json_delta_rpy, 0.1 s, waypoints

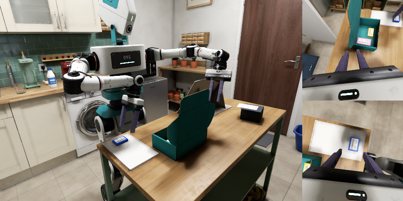R 365 -152 75, 4 -33 -94, -99 -13 1, 87. L 613 241 200, 24 -53 -82, -91 -41 0, 32. Base. Camera 1118 -525 504, -77 55 -32, 59 80 -4

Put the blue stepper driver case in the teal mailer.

{"right": {"position": {"x": -2.2, "y": -10.5, "z": -1.4}, "rotation": {"roll": -0.8, "pitch": -0.2, "yaw": -3.2}}, "left": {"position": {"x": 0.0, "y": -0.2, "z": 0.7}}}
